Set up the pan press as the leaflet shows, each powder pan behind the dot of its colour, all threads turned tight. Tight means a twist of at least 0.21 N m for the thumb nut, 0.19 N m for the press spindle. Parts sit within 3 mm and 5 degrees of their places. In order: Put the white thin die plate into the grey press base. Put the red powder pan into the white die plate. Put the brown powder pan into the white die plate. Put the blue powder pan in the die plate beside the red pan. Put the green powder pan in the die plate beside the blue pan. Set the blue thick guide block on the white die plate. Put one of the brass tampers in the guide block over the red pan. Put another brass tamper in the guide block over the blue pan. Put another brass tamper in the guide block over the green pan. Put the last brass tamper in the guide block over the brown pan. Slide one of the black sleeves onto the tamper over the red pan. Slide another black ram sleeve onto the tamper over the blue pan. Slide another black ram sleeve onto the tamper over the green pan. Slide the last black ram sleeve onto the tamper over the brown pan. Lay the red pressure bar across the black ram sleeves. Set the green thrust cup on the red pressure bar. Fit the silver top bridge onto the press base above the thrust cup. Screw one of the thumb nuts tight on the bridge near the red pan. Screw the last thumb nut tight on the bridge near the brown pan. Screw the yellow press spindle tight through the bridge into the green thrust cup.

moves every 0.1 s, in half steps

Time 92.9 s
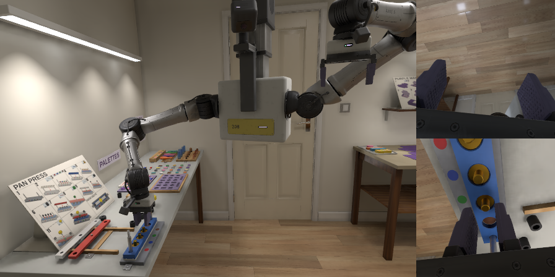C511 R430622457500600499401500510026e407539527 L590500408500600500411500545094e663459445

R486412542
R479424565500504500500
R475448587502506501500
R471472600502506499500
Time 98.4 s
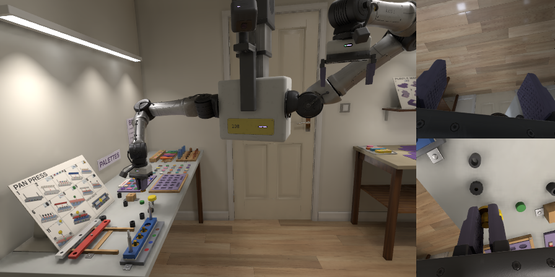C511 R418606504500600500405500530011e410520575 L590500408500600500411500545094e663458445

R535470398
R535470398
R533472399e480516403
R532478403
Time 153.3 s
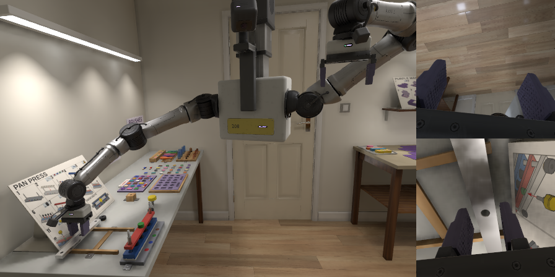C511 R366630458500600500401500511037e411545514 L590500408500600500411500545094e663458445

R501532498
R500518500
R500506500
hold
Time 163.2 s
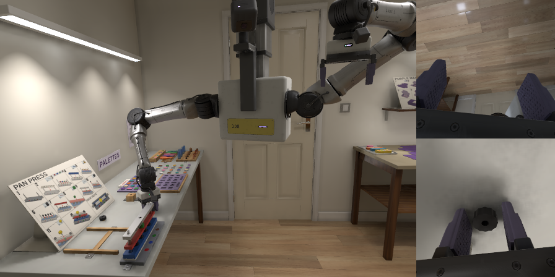C511 R424637508500600500421500438042e406530560 L590500408500600500411500545094e663459445

hold
hold
hold
hold
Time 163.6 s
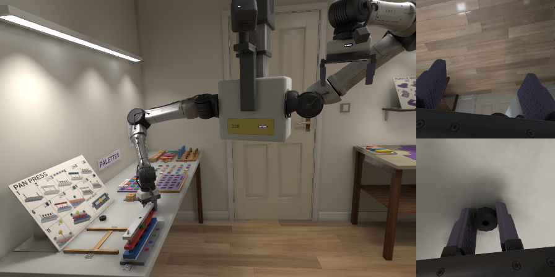C511 R423637508500600500421500438029e406530560 L590500408500600500411500545094e663459445

R500488500500498500500
R501468498500494500500
R500444492500486500500
R499424481500478500500
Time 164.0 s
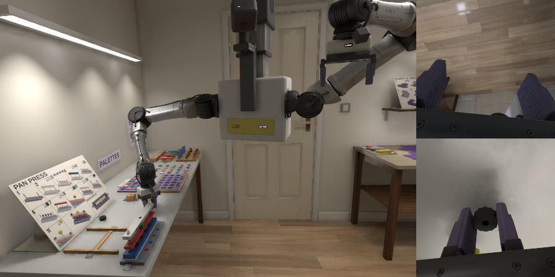C511 R424631508500600500424500435029e407527564 L590500408500600500411500545094e663459445

R500416465500470500500
R502424451500466500500
R503438438500464500500
R503450430500464500500
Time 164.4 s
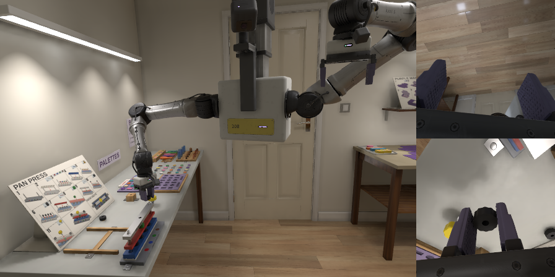C511 R424615498500600500442500419029e407524565 L590500408500600500411500545094e663459445

R504462428500464500500
R504472428500464500500e487500442
R503476430500464500500e488496438
R501476430500464500500e491496437
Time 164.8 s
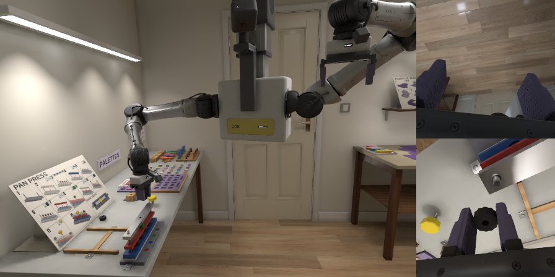C511 R425608483500600500466500406029e404524553 L590500408500600500411500545094e663459445

R501478430500464500500e493496436
R503478430500464500500
R503478430500464500500
R503478432498464499500
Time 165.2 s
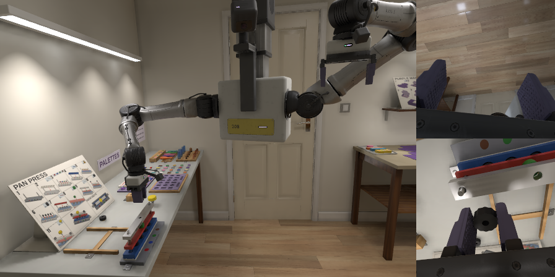C511 R425604470500600501488501401029e403523539 L590500408500600500411500545094e663459445

R504478428498464499500
R504480426499464502500
R503482424499464502500
R504482422500464500500
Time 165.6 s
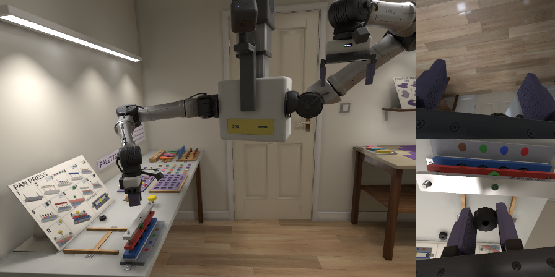C511 R426599453500600500518500402029e404523526 L590500408500600500411500545094e663459445

R503482418500464500500e515494427
R502486411500464500500e519492418
R505494410498466499500
R505508418498470499500
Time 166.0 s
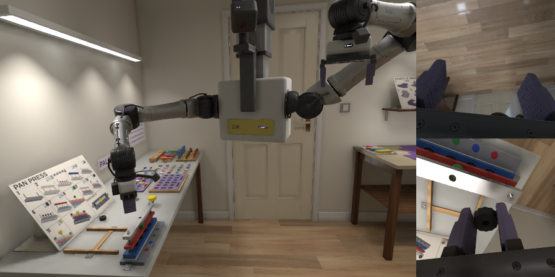C511 R426596435500600500543500410029e408522509 L590500408500600500411500545094e663459445

R503522438500478500500
R502538465499486502500
R499534487
R498518499
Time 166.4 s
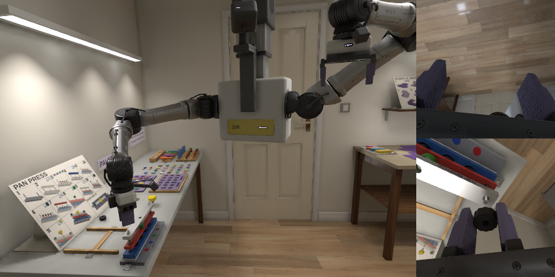C511 R427602426500600500553500415029e412526500 L590500408500600500411500545094e663459445

R500504500
R500500500
hold
hold
R500508500500484500500
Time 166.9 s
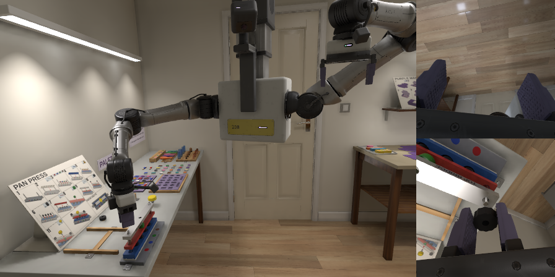C511 R427603426500600500553500415029e412526500 L590500408500600500411500545094e663459445

R500516500500466500500
R500518500500460500500
R500516500500460500500e504502495
R498514499500460500500e504500495
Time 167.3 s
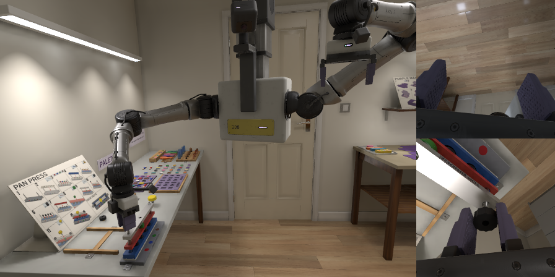C511 R427606426500600500571500429029e412528500 L590500408500600500411500545094e663459445

R498512499500460500500
R499510502500460500500
R501504504500460500500
R503502503500462500500
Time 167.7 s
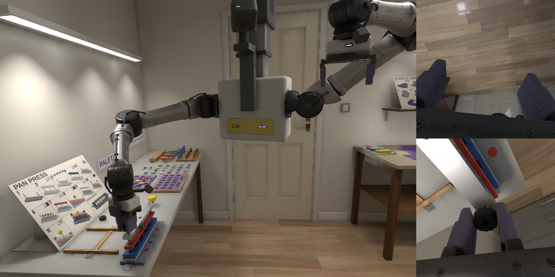C511 R427608426500600500590500456029e413528500 L590500408500600500411500545094e663458445

R502502499500462500500
R501504496500460500500
R499506498500460500500
R498508499500460500500e502498494
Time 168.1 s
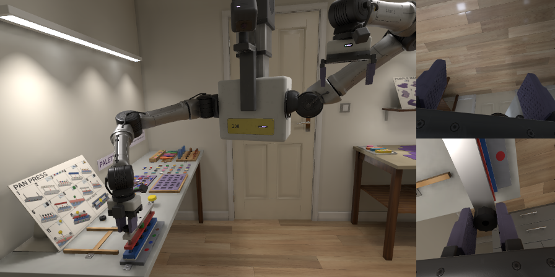C511 R427609426500600500599500484029e413529499 L590500408500600500411500545094e663458445

R500508500500470500500
R500504500500522500500
R498502499500578500500
R498502499500608500500e500502500
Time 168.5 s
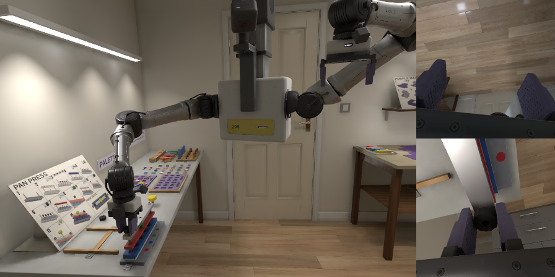C511 R427610426500600500596500471029e413529499 L590500408500600500411500545094e663459445

R498502499500614500500
R500502500500614500500
R500502500500614500500e501502498
R500502500500614500500
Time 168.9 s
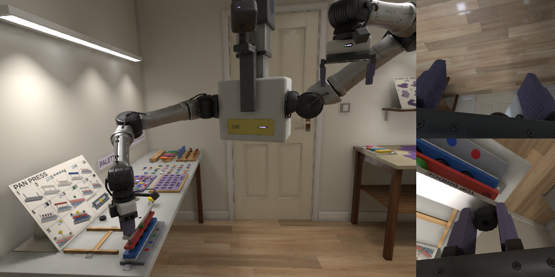C511 R427610426500600500545500411029e413530499 L590500408500600500411500545094e663459445

R500502500500614500500
R500502500500614500500
R500502500500614500500e500502500
R501502498500614500500
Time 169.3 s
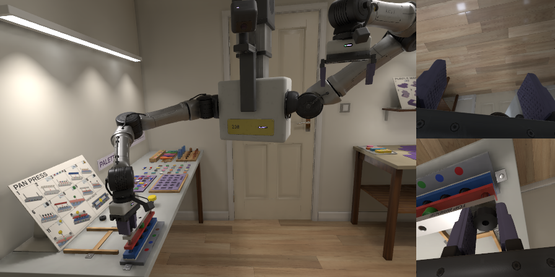C511 R427610426500600500476500403029e413530499 L590500408500600500411500545094e663459445

R501502498500614500500
R501502498500614500500e501506502
R499502498500614500500
R499502498500614500500e502502501
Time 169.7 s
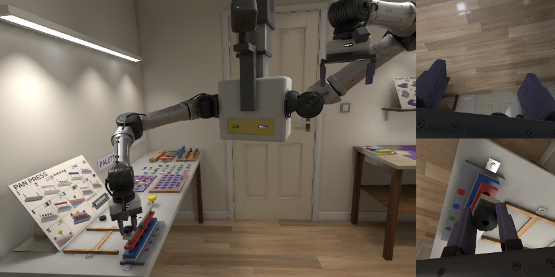C511 R427610426500600500408500461029e413531500 L590500408500600500411500545094e663458445

R499500498498614499500
R499500498498614499500e499504502
R499500498500614500500
R499500498500614500500e500502500
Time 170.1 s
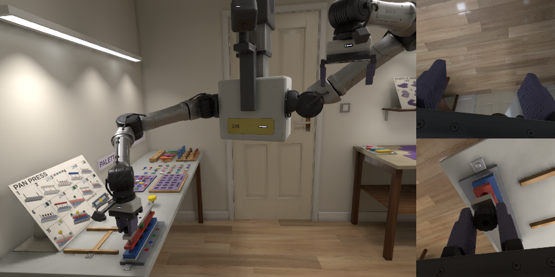C511 R427610426500600500408500540029e413532500 L591500408500600500411500545094e663458445

R499500498500612500500
R499500498500614500500
R499500498500614500500e500502500
R499500498500614500500
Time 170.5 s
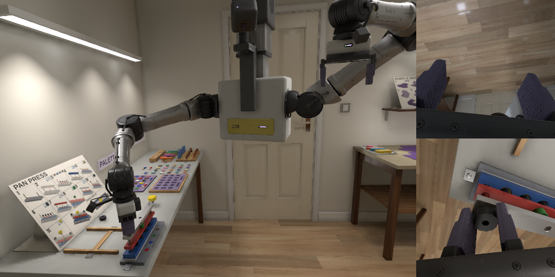C511 R427610426500600501457500590029e413533500 L590500408500600500411500545094e663459445

R498500499499612502500
R498500499499614502500
R498500499500614500500e501500498
R498500499500612500500
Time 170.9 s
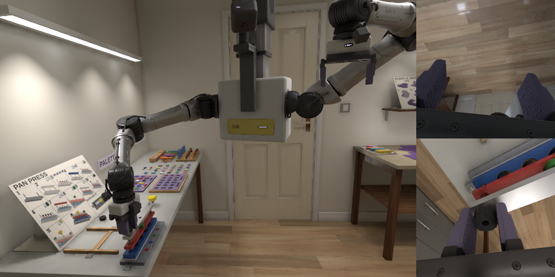C511 R427610426500600500537500593029e413534501 L590500408500600500411500545094e663459445

R498500499500604500500
R498500499500568500500
hold
hold
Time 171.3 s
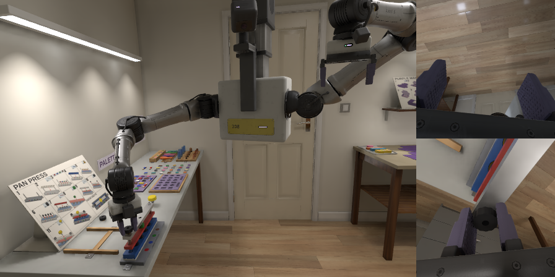C511 R427610426500600500583500555029e413535501 L591500408500600500411500545094e663459445

R498500499500500500500
hold
R498500499500500500510
R498500499500498500508
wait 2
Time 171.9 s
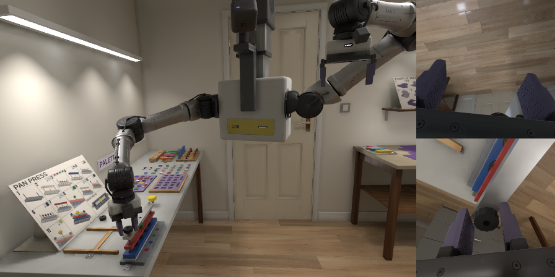C511 R427610426500600500583500555037e413535501 L590500408500600500411500545094e663459445

R502500501500492500500
R502500501500454500500
R500500500500412500500e499490496
R500500500500392500500
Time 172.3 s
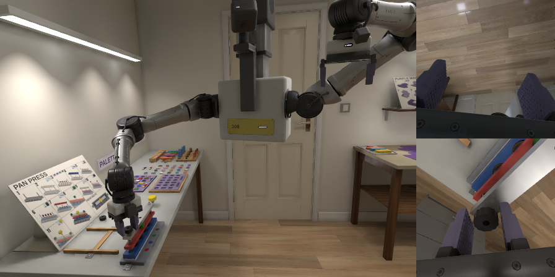C511 R427610426500600500561500579037e413534501 L590500408500600500411500545094e663459445

R500498500500388500500
R500500500500388500500
R500502500500386500500e501494496
R500500500500386500500
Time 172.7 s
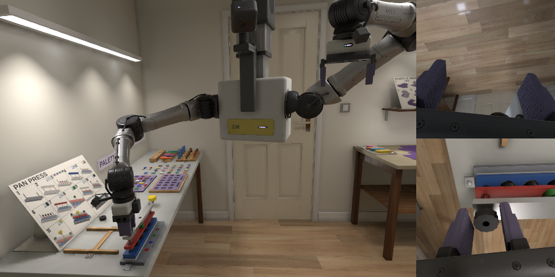C511 R427610426500600500484500599037e413533501 L590500408500600500411500545094e663459445

R501498498500388500500
R500500500500388500500e500496500
R500500500500388500500
R500500500500386500500e501494498
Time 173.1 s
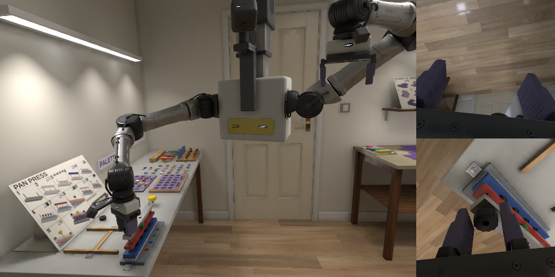C511 R427610426500600500417500556037e413532500 L590500408500600500411500545094e663458445

R500502500500386500500
R500500500500388500500e499490496
R500500500500388500500
R500498500500388500500
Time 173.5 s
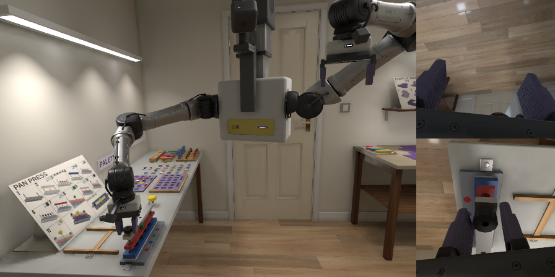C511 R427610426500600500403500477037e413531499 L590500408500600500411500545094e663459445

R500498500500386500500
R500500500500386500500e501494498
R500500500500388500500
R500500500498388499500
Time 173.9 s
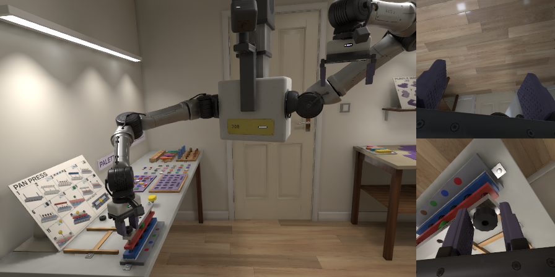C511 R427610426500600500451500413037e413531499 L590500408500600500411500545094e663459445

R500502500500386500500e501496498
R500500500500386500500
R499498498500388500500
R499500502500388500500e499496502
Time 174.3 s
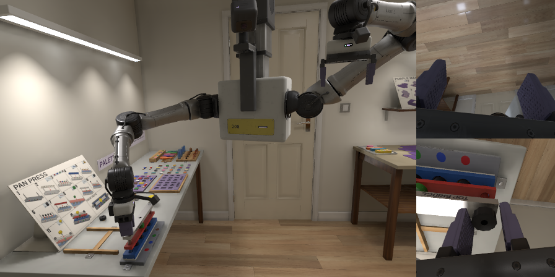C511 R427610426500600500530500405037e413530499 L590500408500600500411500545094e663459445

R499500502500386500500
R501500498498386499500e500494500
R501500498500386500500
R500500500500388500500
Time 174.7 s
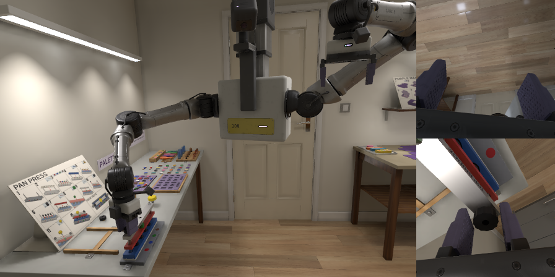C511 R427610426500600500591500458037e413529499 L590500408500600500411500545094e663458445

R500500500500394500500e500496500
R499500502500432500500
hold
hold
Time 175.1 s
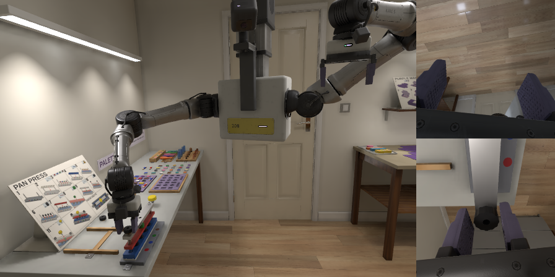C511 R427610426500600500600500507037e413529499 L590500408500600500411500545094e663458445

hold
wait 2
R500502500
hold
hold
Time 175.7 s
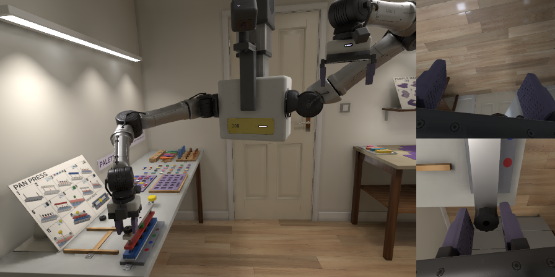C511 R427610426500600500600500507037e413529499 L590500408500600500411500545094e663458445

hold
R500500500500500500484
hold
hold
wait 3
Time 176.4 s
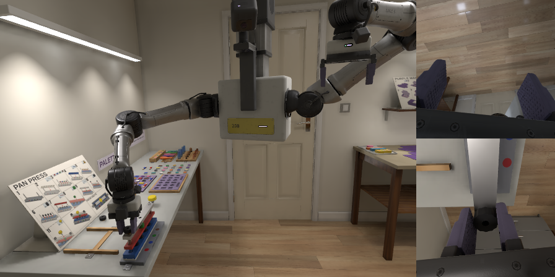C511 R427610426500600500600500507029e413529499 L591500408500600500411500545094e663458445

hold
hold
R500500500500524500500
R500500500500568500500
R500500500500602500500e499502502
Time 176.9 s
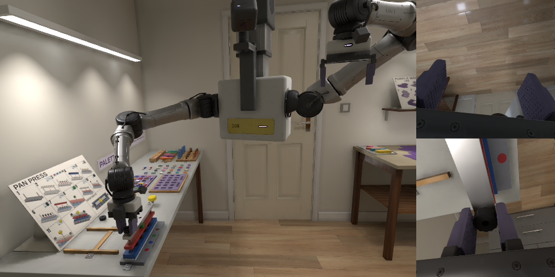C511 R427610426500600500597500475029e413530499 L590500408500600500411500545094e663458445

R500500500500614500500
R500500500500614500500e499500502
R500500500500616500500
R500500500500614500500e500502500
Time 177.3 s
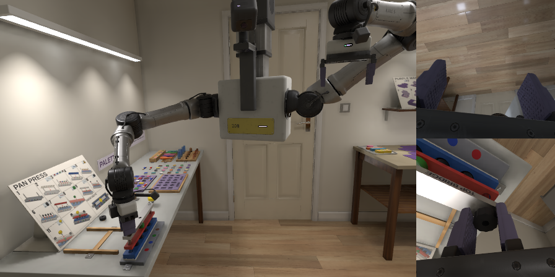C511 R427610426500600500556500417029e413530499 L590500408500600500411500545094e663458445

R500500500500616500500
R500500500500614500500e500502500
R500500500500614500500
R500500500500616500500e500502500
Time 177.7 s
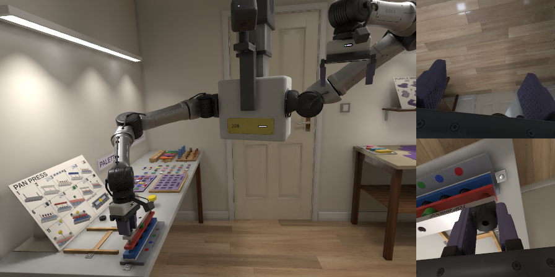C511 R427610426500600500466500406029e413531500 L590500408500600500411500545094e663458445

R501500498500616500500
R501500498500614500500e500502500
R501500498500614500500
R501500498501616498500e500502500
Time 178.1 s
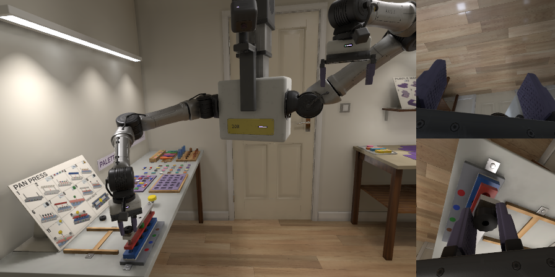C511 R427610426500600500412500453029e413531500 L590500408500600500411500545094e663459445

R501500498501616498500
R499500498500614500500
R499500498500616500500e501500498
R499500498500616500500
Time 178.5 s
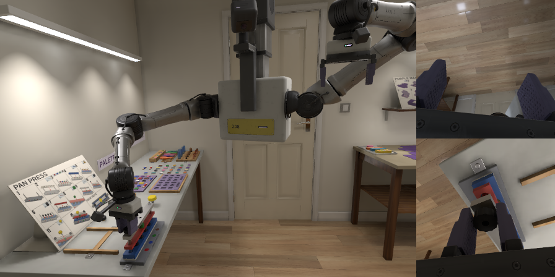C511 R427610426500600500410500544029e413532500 L590500408500600500411500545094e663459445

R499500498500616500500
R499500498500614500500
R499500498500614500500e500502500
R498500499500614500500
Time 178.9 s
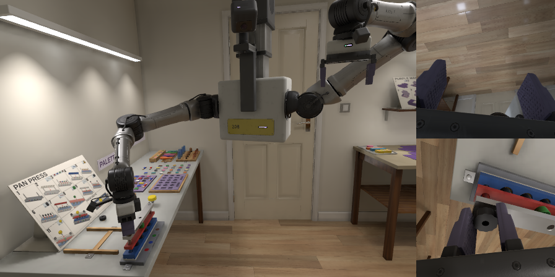C511 R427610426500600500462500593029e413533500 L591500408500600500411500545094e663459445

R498500499500616500500
R498500499500616500500
R498500499500616500500e501506502
R498500499500616500500
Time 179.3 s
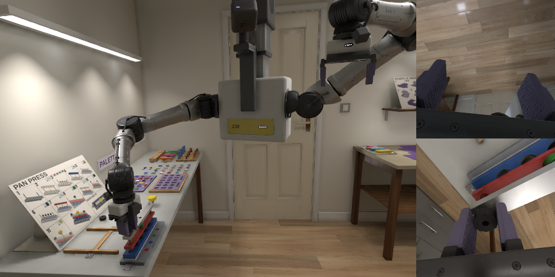C511 R427610426500600500553500585029e413535501 L591500408500600500411500545094e663459445

R498500499500616500500e500502500
R498500499500590500500
R498500499500546500500
hold
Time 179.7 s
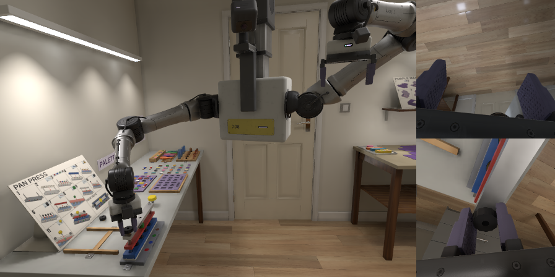C511 R427610426500600500588500547029e413535501 L591500408500600500411500545094e663459445

hold
R498500499500500500510
R498500499500500500508
hold
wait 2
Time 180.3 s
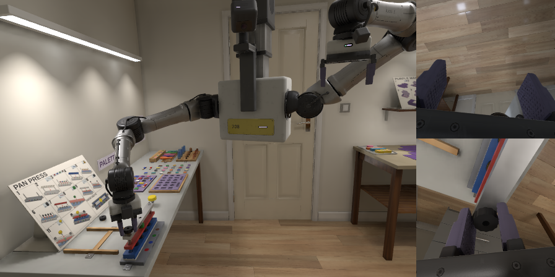C511 R427610426500600500588500547031e413535501 L591500408500600500411500545094e663459445

hold
R502500501500490500500
R502500501500452500500
R500500500500412500500e501494498
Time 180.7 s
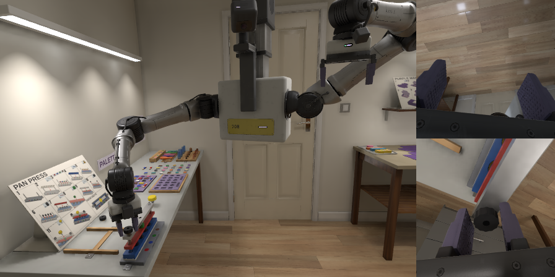C511 R427610426500600500581500559037e413535501 L590500408500600500411500545094e663459445

R500500500500390500500
R500500500500386500500
R500500500500384500500e499492496
R500500500500386500500
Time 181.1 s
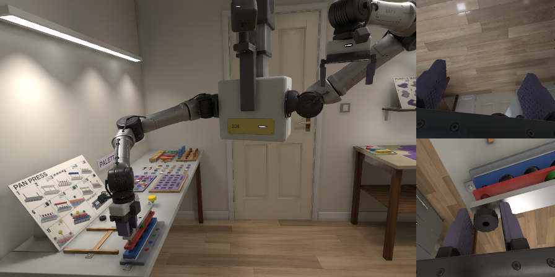C511 R427611426500600500513500599037e413534501 L590500408500600500411500545094e663459445

R501498498500384500500
R502500501500384500500e501494498
R500502500500384500500
R498500499500386500500
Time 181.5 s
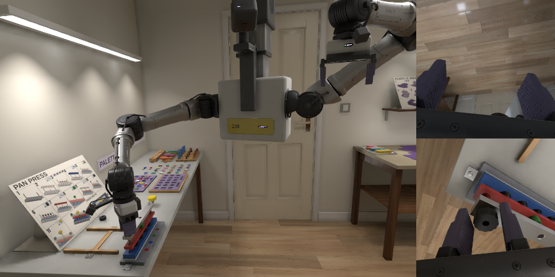C511 R427610426500600500435500576037e413533500 L590500408500600500411500545094e663458445

R500500500500386500500e501496498
R500500500500384500500
R500500500500384500500e499490496
R500500500500386500500
